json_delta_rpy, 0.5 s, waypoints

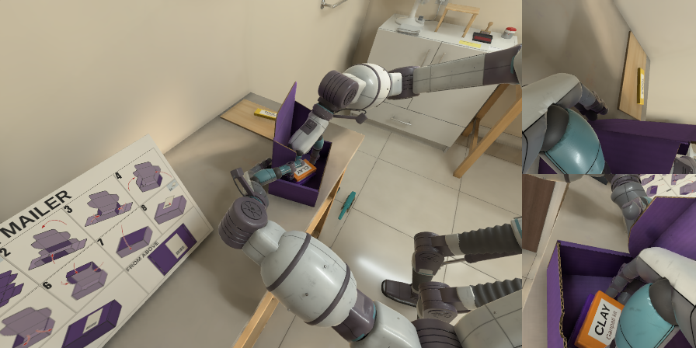R 667 -29 845, 0 0 -100, 61 79 0, 80, tips 22 7 153, 30 107 155, 6 108 155. L 719 43 910, -53 -85 1, -67 42 61, 119, tips 22 14 152, 30 -129 154, 6 -130 155. Base. Camera 640 544 1416, 18 -65 -74, -96 -29 2

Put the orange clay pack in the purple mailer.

{"right": {"position": {"x": 0.0, "y": 0.0, "z": -7.0}, "rotation": {"roll": 0.0, "pitch": -0.1, "yaw": 0.0}, "grip": 0.69, "thumb": {"thumb_x": 0.0, "thumb_y": -1.1, "thumb_z": 0.0}, "index": {"index_x": -0.1, "index_y": 1.1, "index_z": 0.0}, "middle": {"middle_x": 0.2, "middle_y": 1.1, "middle_z": 0.1}}, "left": {"position": {"x": 0.0, "y": 0.0, "z": -0.2}, "thumb": {"thumb_x": 0.3, "thumb_y": -0.2, "thumb_z": 0.3}, "index": {"index_x": 0.0, "index_y": -0.4, "index_z": 0.1}, "middle": {"middle_x": 0.0, "middle_y": -0.2, "middle_z": 0.0}}, "base": {"forward": 0.0, "left": 0.1, "turn_left": 0.0}}
